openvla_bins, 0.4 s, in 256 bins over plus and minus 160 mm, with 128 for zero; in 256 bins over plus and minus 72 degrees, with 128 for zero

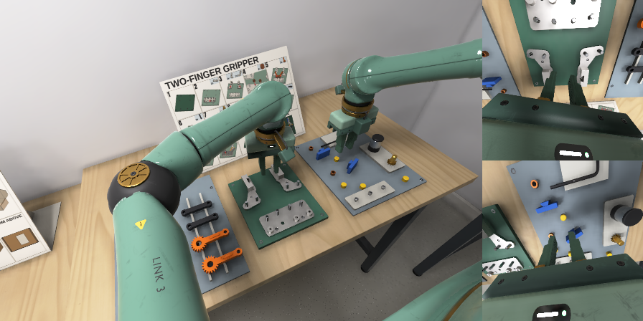R 294 -41 657, 10 69 71, 92 -33 19, 24. L 76 23 616, 9 68 73, -99 15 -1, 24. Base. Camera 556, -10 -69 -72

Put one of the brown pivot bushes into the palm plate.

89 110 181 128 128 128 55 72 182 104 133 169 172 56 128 128 128
